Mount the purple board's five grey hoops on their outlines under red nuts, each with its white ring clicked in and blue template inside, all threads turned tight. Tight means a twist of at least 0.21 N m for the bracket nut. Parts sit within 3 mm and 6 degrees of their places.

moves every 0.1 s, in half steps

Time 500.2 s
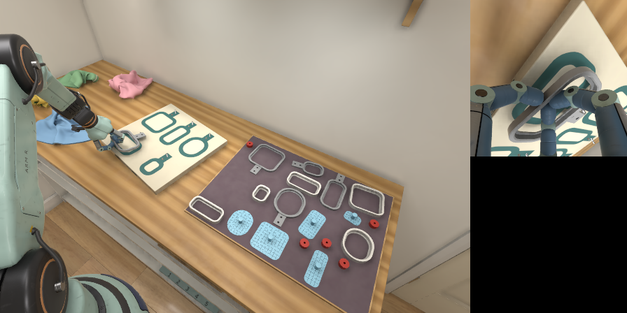C547 R391672424520592533548461579005t500485630i504507633m492504633e404556345

R497502499508494494500
R500500500503498498500
Ri498494496
hold
R500500500502498499500
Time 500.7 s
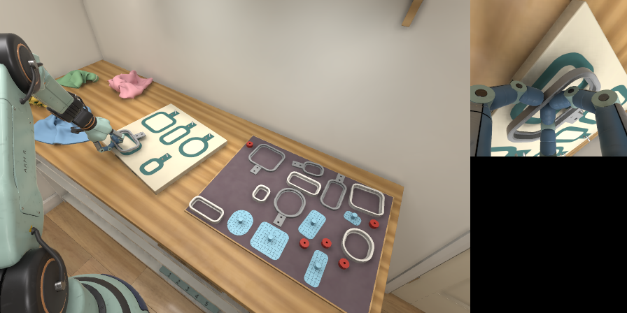C547 R391672424522591536546458578005t500485630i504507633m492504633e403555345

R498500501505490497500
R498498501507484496500
R498498501507482493500
R498500501505484494500
R500500500503492498500t500503499i499494497m508498495
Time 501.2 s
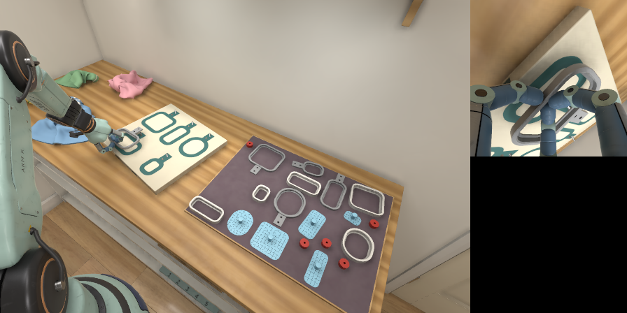C547 R391672424521588543533452581005t500484631i505506632m492504633e403554344

Rt500504499i496495496
hold
hold
R500498500502506503500
R500498500504512509500
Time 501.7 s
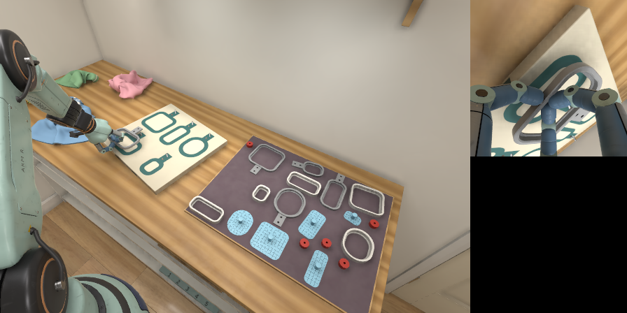C547 R391671424520588544537452580004t500485631i505506632m493504634e403553344

R500498500505514511500
R501500502504512509500
R501500502502506506500
hold
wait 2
Rt500504498i496496497
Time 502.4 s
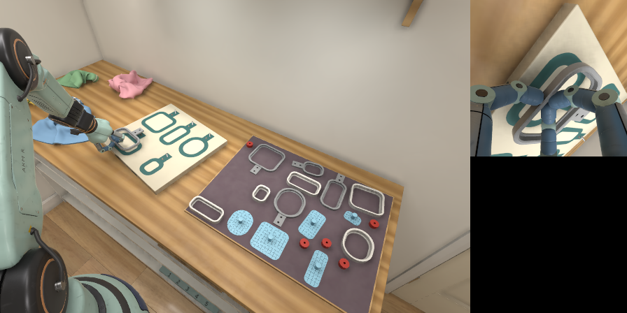C547 R391671425518588545545453576004t500485631i505506632m493504634e404553344

hold
hold
R499508498
R501516497
R500520500
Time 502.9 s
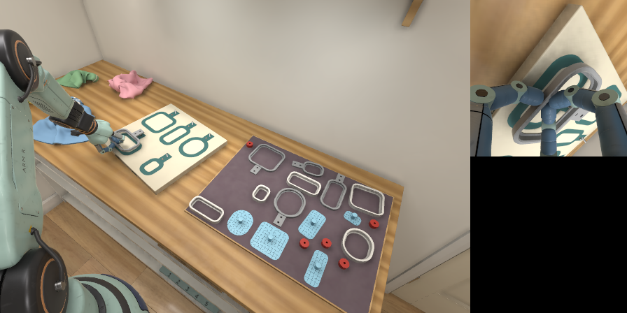C547 R391673424518588545545452576004t500485631i505506632m493504634e403554344

R500518500
R500516500i496495496m505496495
R500512500
R501512502i496494496m507496494
Rt500504498i495493495
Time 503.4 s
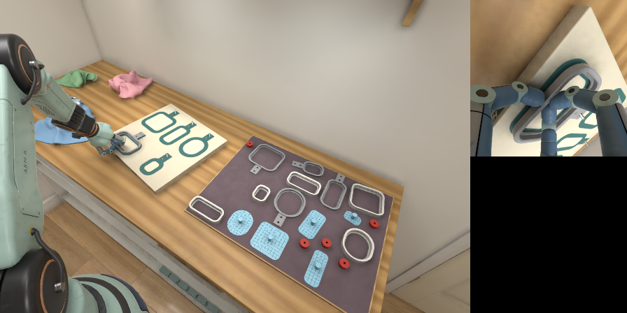C547 R391675424517588544545453576004t500486630i505507632m493505634e403556345

Ri494492495m508495493
Rt500505497i494492494m509494492
Rt500504498i495494496m507495494
R501506502t500501499i498498498m503498498
R501498502t500499500i501500500m499501500
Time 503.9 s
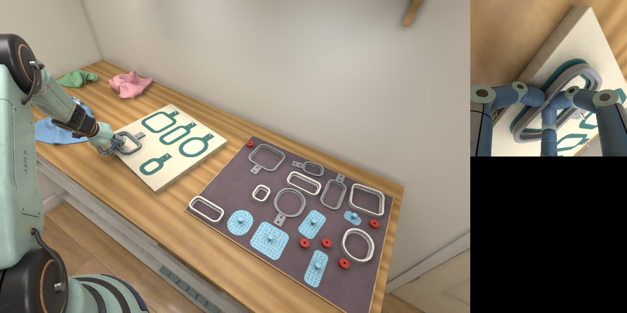C547 R391675424517588544545453576004t500486630i505507632m493505633e403556345

R501484502t500497500i503502500m497502500
R501464502t500499500i501500500m499500500
R504434499t500498500i502501500m498501500
R517416496499498498500t500493501i509504500m491505500
R554428483495488496500t500493501i510503500m491505499
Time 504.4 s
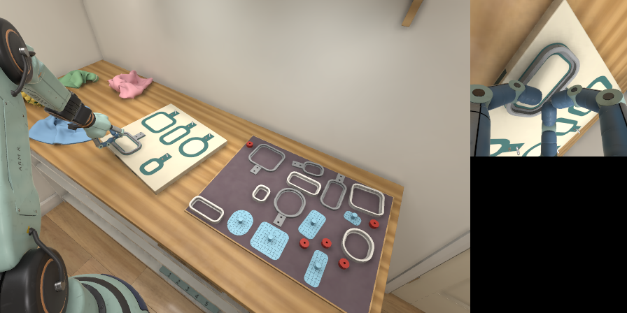C547 R393662424518588545544452576013t500482630i508509632m489507634e406546340

R592452469489478495500t500498502m493504499
R616474460487474495500i505500501
R620490460488474493500m499500500
R622498459488474493500
R621500457488474493500
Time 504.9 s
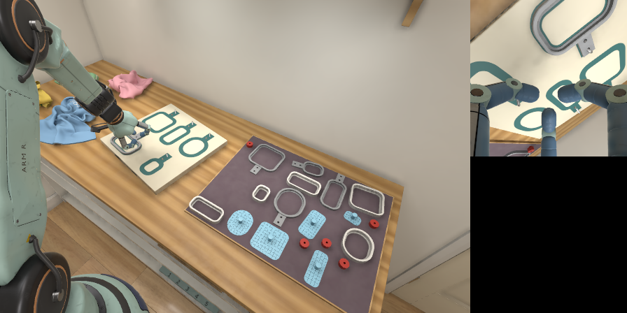C547 R422656413513591539522459589024t500480632i517510633m482510633e425533333

R622500459488472493500
R620500460488472493500
R620498460488472493500
R622498459489472495500
R622500459489472495500
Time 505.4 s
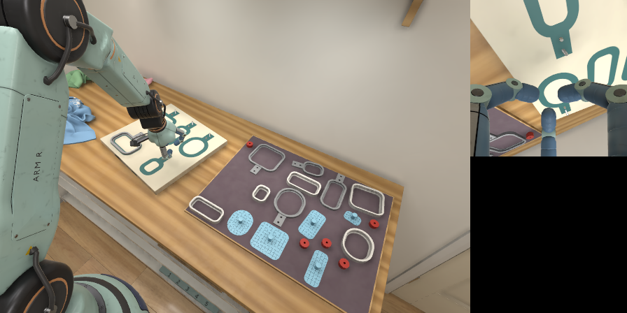C547 R456656401507594532496468595024t500480632i517510633m482510633e443529328

R622500459489470495500
R622500459491470497500
R622500459491470497500
R619500458491470497500
R619500458491470497500
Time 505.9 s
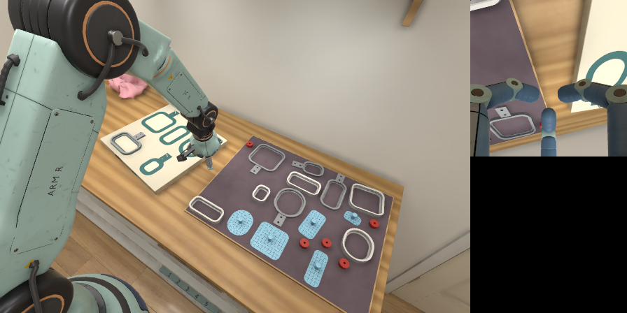C547 R489655389502597525469476592024t500480632i517510633m482510633e461531323

R621502457492470498500
R622502459492470498500
R622500459492470498500
R621500457492470498500
R622502459493470500500
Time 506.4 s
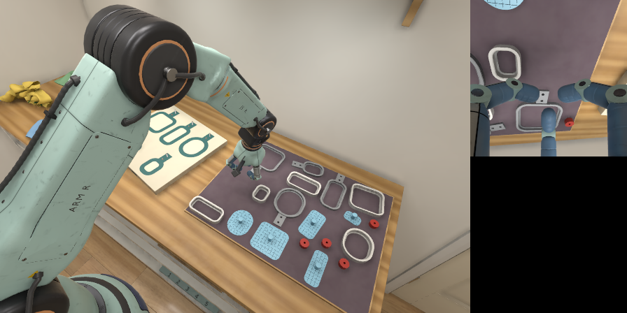C547 R522655377496598518443483581024t500480632i517510633m482510633e479538319

R620502460494470499500
R622502459494470499500
R619504458494472502500
R617516459494472502500
R611532461496474501500
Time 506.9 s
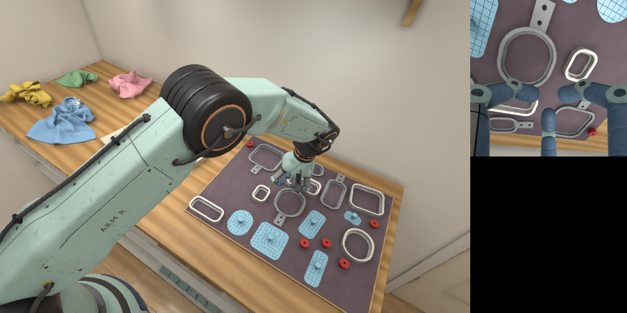C547 R555657365490599510423486562024t500480632i517510633m482510633e498556315

R584552470498480501500
R553562481500486500500
R527554494
R511538498499498498500
R502518499
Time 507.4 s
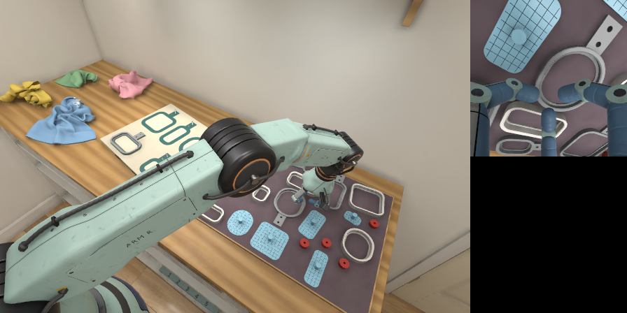C547 R568670360488599507416486553024t500480632i517510633m482510633e507576314

R498506501
hold
hold
R499510498
R498522497500498500500
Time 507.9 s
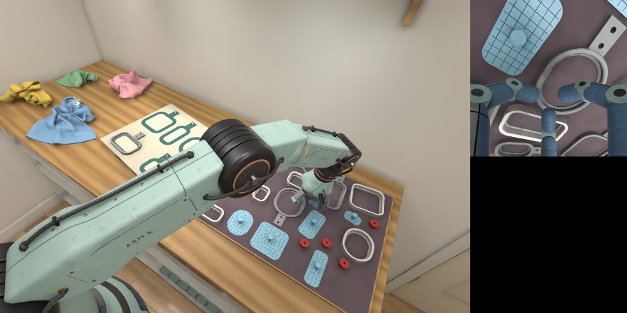C547 R568672360488599507416486553024t500480632i517510633m482510633e507576315

R498532497
R497534499
R498530501
R500524500
R500518500
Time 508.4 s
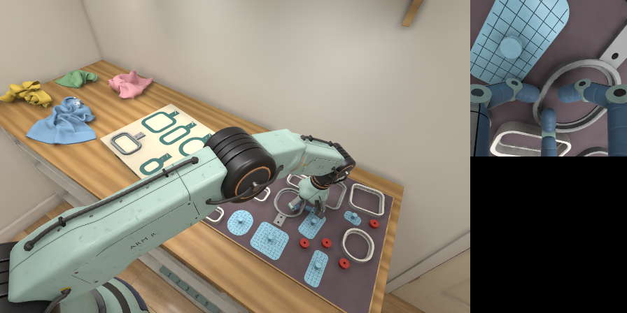C547 R568680359488599507416486552024t500480632i517510633m482510633e508581315

R500512500
R500508500
hold
R500502500t500500501
hold
Rt500504501i496497500m505497500
hold
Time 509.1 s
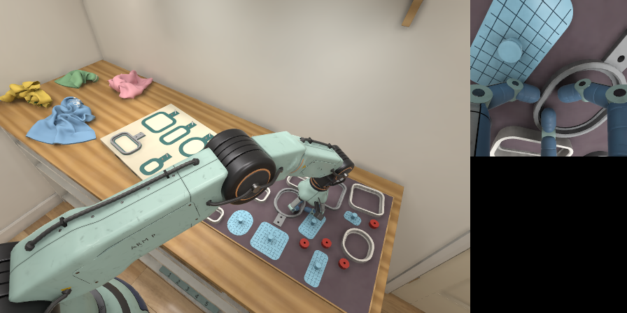C547 R568681359489599507416487552023t500481632i517510633m483510633e508582315

Rt500505500i495497500
Rt500499500i495497500m505497500
Ri495497500m505497500
Ri495497500
Ri495497499m505497499
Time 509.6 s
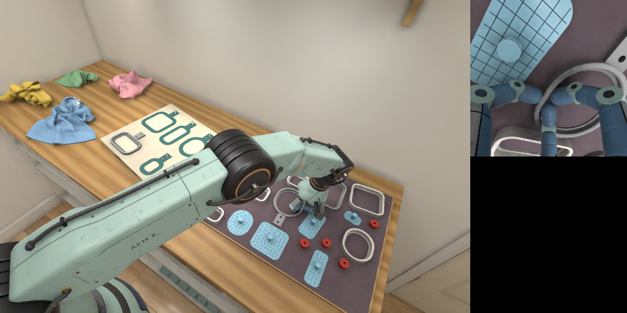C547 R568681359488599507416487552010t500483632i510505633m490506633e508582315

Ri495497499m505497499
Ri495497500
Rt500501500i499500499m501499499
Rt500508496i491495492m509495492
Rt500515490i484491483m517490483
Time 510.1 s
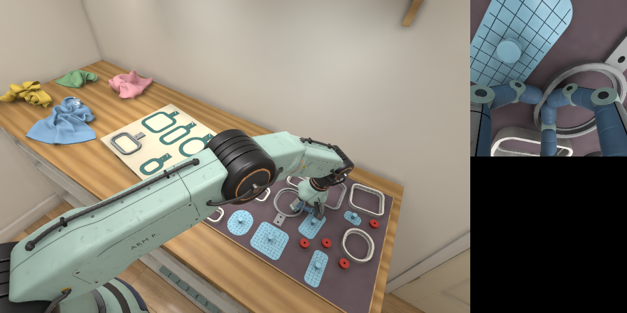C547 R568681359488599507416486552005t500484632i506503632m493504632e508582315

Rt500518487i479488477m522487477
Rm520488479
Rt500518487i479488478m521488479
hold
hold
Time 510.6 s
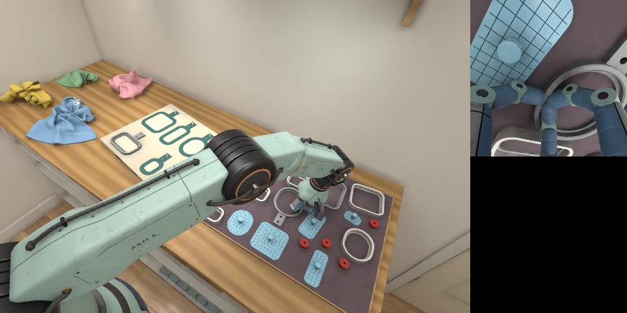C547 R568681359488599507416486552002t500485632i505504632m495504631e508582315

R500484500
R500464500
R498436501500502500500
R490416507500508500500
R462416526496532501500
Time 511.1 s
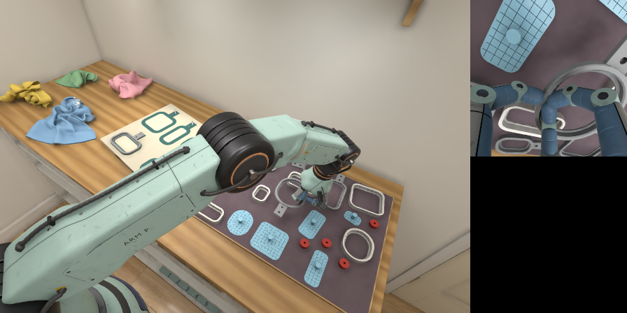C547 R566666361489599508419487557002t500485632i505504632m495504631e506572314

R432430546491558501500
R412458559488574501500
R407482563488580501500
R406496564491582501500
R407498563493582500500
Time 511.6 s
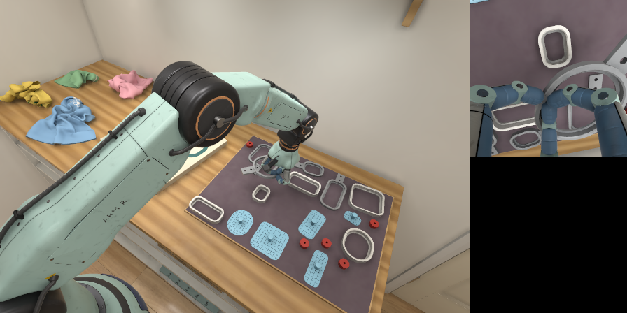C547 R542659377494600505478494597002t500485632i505504632m495504631e491555322

R406498561492582498500
R405500562492582498500
R406500564494582499500
R407500563496584498500
R405500562496584498500
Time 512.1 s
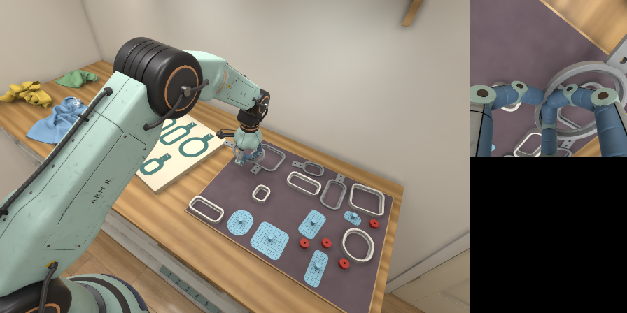C547 R516659394499600502554499584002t500485632i505504632m495504631e477551332

R406500561496582498500
R407500563498582497500
R407500563499582496500
R406500561499582496500
R405500562499584496500
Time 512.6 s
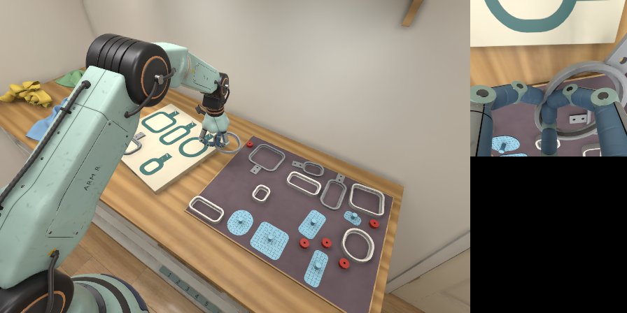C547 R490658412503600499598497522002t500485632i505504632m495504631e462553342

R406500564501584494500
R406502564501584494500
R406506561502582492500
R409514559502580492500
R421526551503568493500
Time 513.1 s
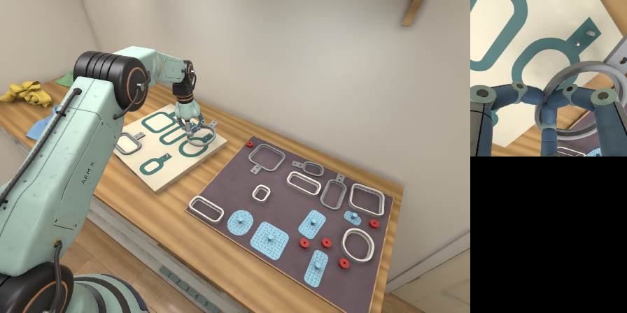C547 R465660429508600495585491448002t500485632i505504632m495504631e448565352

R442540539504550495500
R469540521503528498500
R490532507502510499500
R498518501
hold
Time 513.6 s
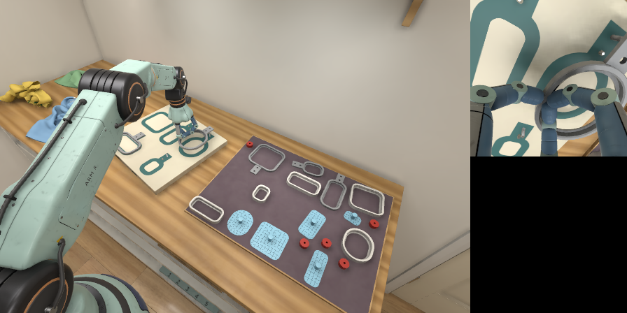C547 R459668433509599495574490433002t500485632i505504632m495504631e443575356

hold
hold
R501506497
R501510497
R501512497499500503500
R499512498
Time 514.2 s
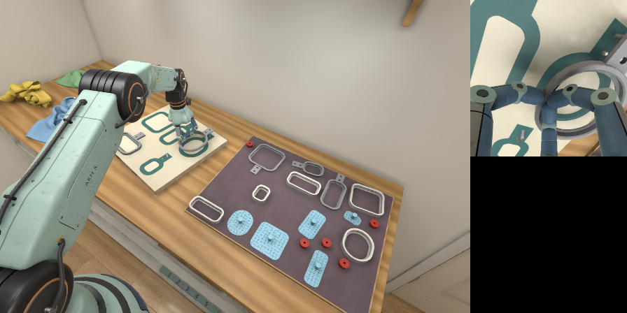C547 R459670432508600495574491434002t500485632i505504632m495504631e444576356

R499508498
hold
R499506498
R500514500
R500520500
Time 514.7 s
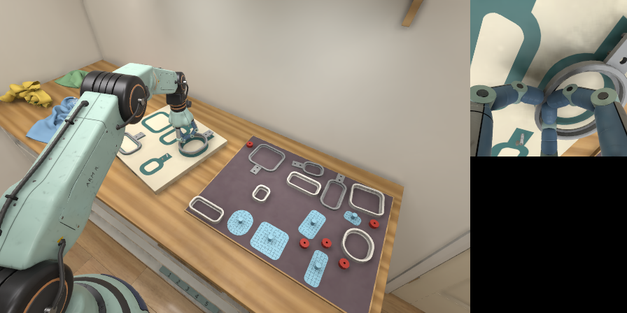C547 R459673432507600495574491434002t500485632i505504632m495504631e444577357

R500520500
R500516500
R500512500
hold
hold
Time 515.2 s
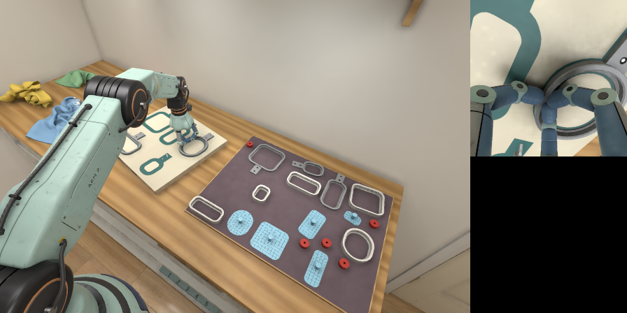C547 R459677432507600495574491434002t500485632i505504632m495504631e444579357

hold
R500500500t500516488i481488480m518489481
Rt500509494i491495491m508495491
Rt500500499i505502499m495502499
Rt500497500i510505501m490505501
Rt500496501
Rm492504502
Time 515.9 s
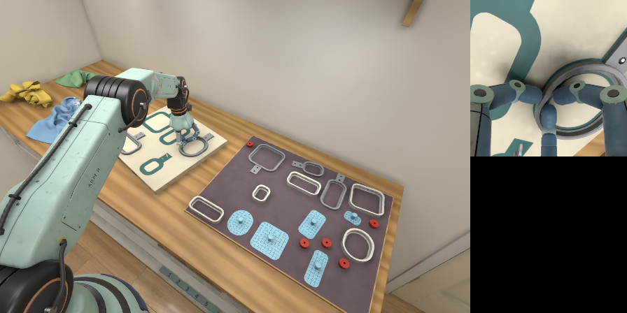C547 R459677432507600495574491434016t500482632i514508632m487508632e444579357

Rt500499501m496502501
hold
R500494500
R500480500
R500462500t500498500i502501500m498501500
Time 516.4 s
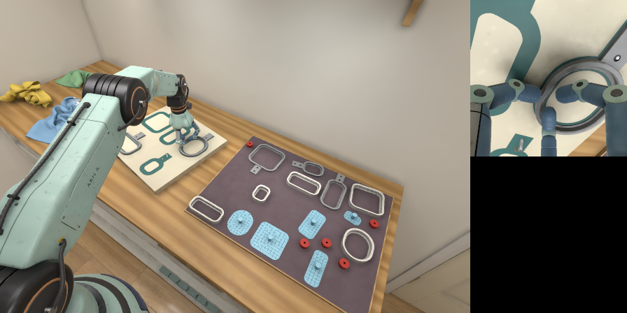C547 R459674432507600495574491434020t500482633i515509633m484509633e444578357

R500444500
R500448500
R500472500
R500490500
hold
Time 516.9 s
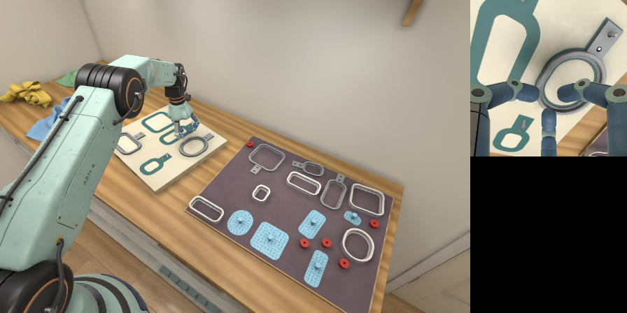C547 R459665432507600495574491434024t500480633i517510633m483510633e444572355

hold
hold
B500498500
B500491500
B500483500
B501476500
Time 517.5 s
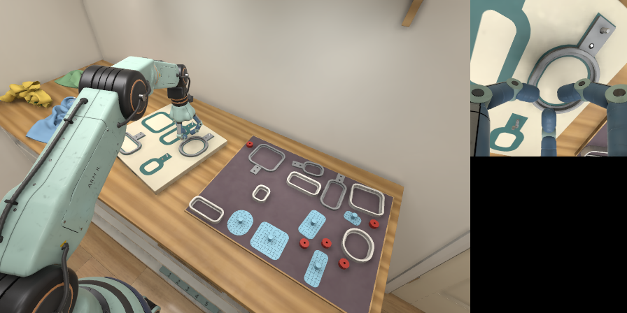C547 R463665430508600495574491434024t500480633i517510633m483510633e447572353

B501474500
B501476500
B501482500
B500491500
hold
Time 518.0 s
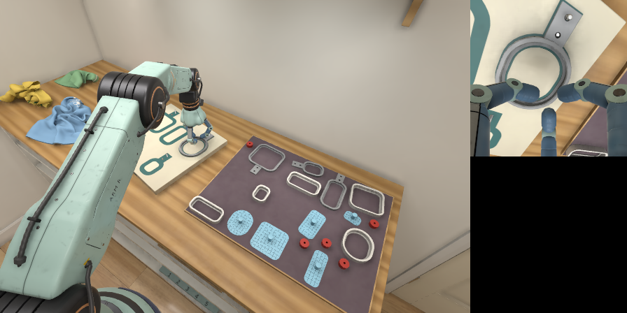C547 R472665425507600495574491434024t500480633i517510633m483510633e456572348

hold
hold
hold
hold
hold
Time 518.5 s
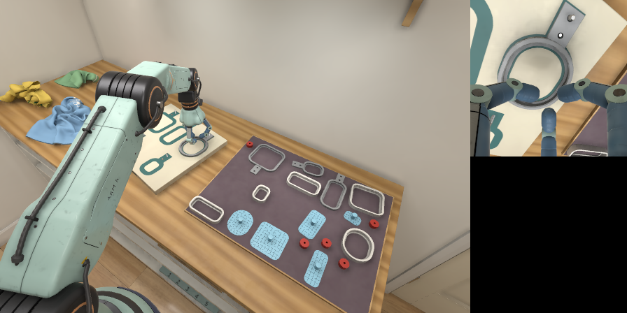C547 R471665425507600495574491434024t500480633i517510633m483510633e456572348

hold
R511488495500504500500
R525478488502508499500
R551476472504516499500
R577482457504526499500
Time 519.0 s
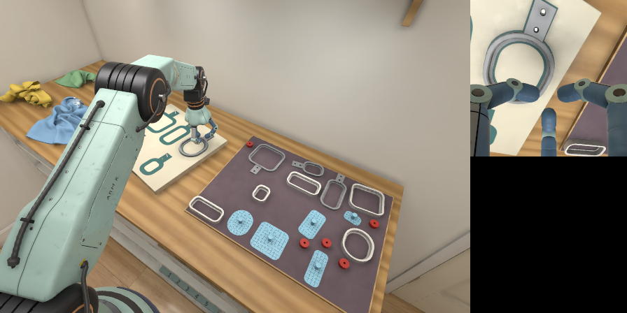C547 R480661420507600496567492427024t500480633i517510633m482510633e459566346

R599488447504532499500
R610494442507536500500
R615498439507538500500
R615498439506538498500
R615500439506538498500
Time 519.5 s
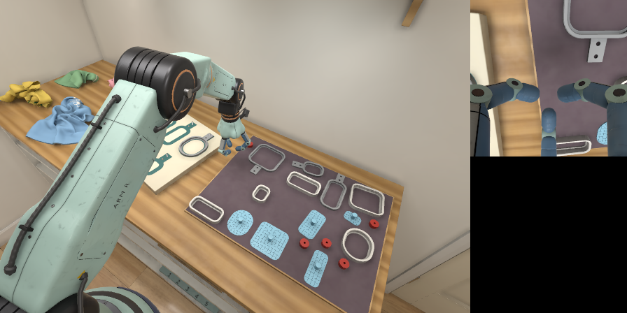C547 R510660404507600500538498408024t500480633i517510633m482510633e474556336

R614500440506538501500
R615500439506538501500
R615500439507538500500
R614500440507538500500
R614500440506538501500
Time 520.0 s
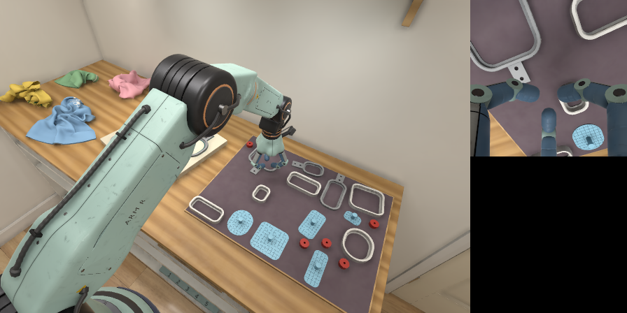C547 R542660387506600504502504400024t500480633i517510633m482510633e491554326

R614500440506538501500
R615500439506538501500
R614500440506536501500
R614504440506536501500
R614508440507538503500
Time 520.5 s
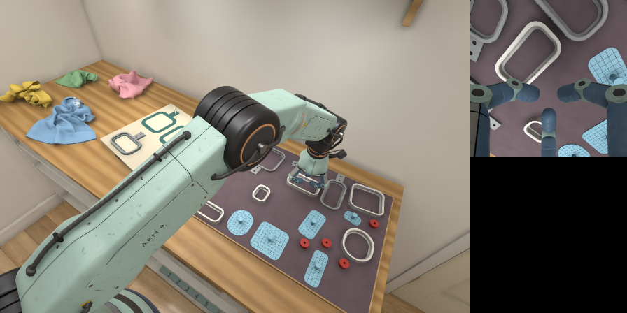C547 R573660370506600508467509406024t500480633i517510633m482510633e507562316

R610518442507536503500
R588536452506530501500
R563548465504522499500
R535546481502512499500
R514534493
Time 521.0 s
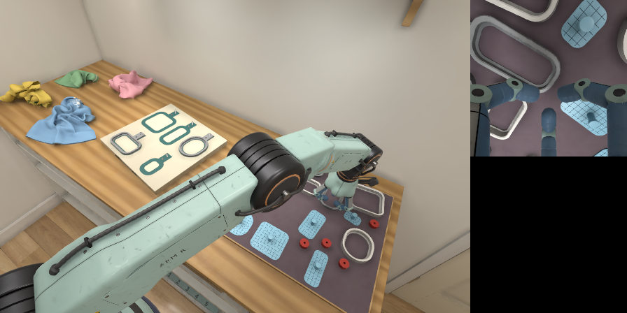C547 R591670360506599510448512416024t500480633i517510633m482510633e519578310

R504520499
hold
R498500501
hold
R500502500
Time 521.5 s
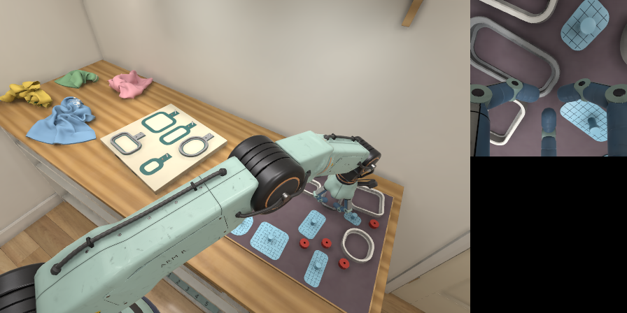C547 R592672360507599510448512416024t500480633i517510633m482510633e519580310

R498516497
R496530493
R497538495
R499538498
R500530500
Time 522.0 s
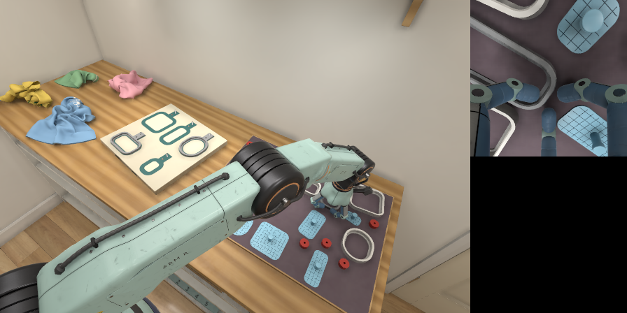C547 R591680359507599510448512416024t500480633i517510633m482510633e520584310

R500520500
R500510500
hold
R500504500t500506500i496498501m504498501
hold
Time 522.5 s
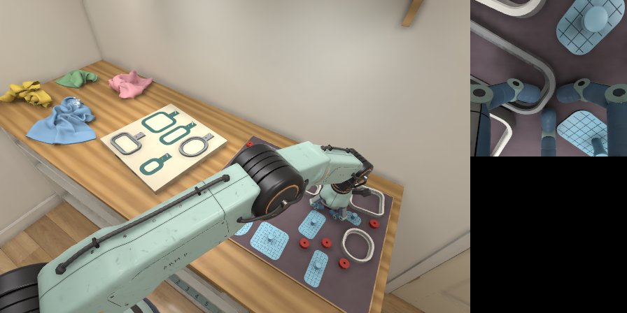C547 R591681359507599510448512416021t500483633i516509633m483510632e520585310

Ri496498500
Rt500505500i495498500m504498500
Rt500499500i495498500m504497500
Ri496498500m504497500
Ri500499500m504497500
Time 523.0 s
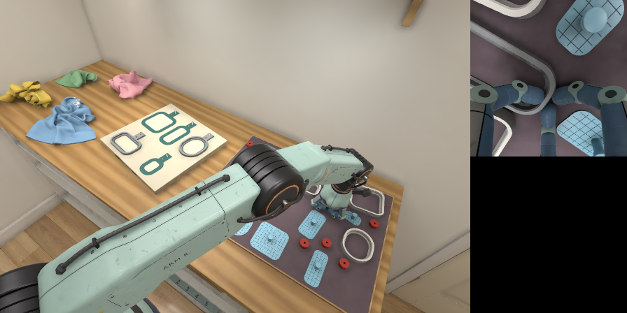C547 R591681359507599510448512416011t500485633i511506633m488506633e520585310

Ri501500500m502499500
Rt500507496i491495494m508496494
Rt500514491i483491486m516491486
Rt500518487i477487479m521488479
Ri482488482m517488482
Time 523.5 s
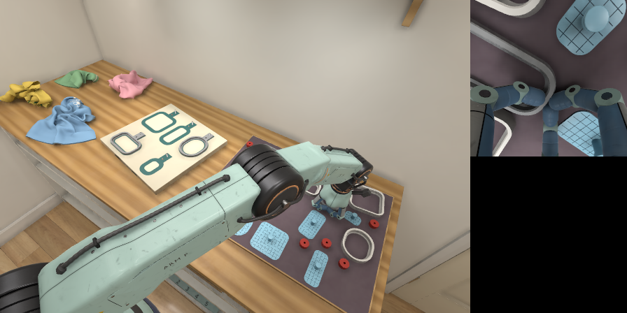C547 R591682359507599510448512416004t500487631i506506630m494506629e520586310

Rt500517488i482487482m517487483
hold
hold
R500484500
R500464500
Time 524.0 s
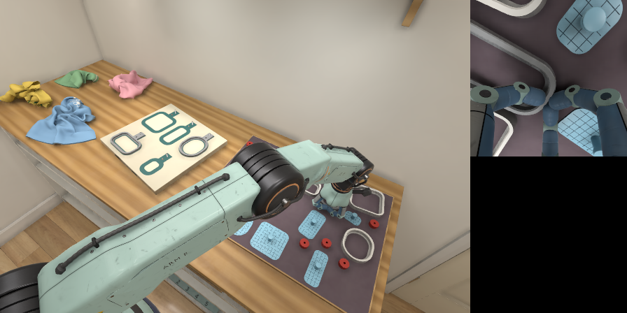C547 R591679359507599510448512416003t500487632i506506631m494506630e520584310

R498432501500498500500
R491412504500490500500
R465414516498462497500
R440434529496434493500
R426462533494420492500
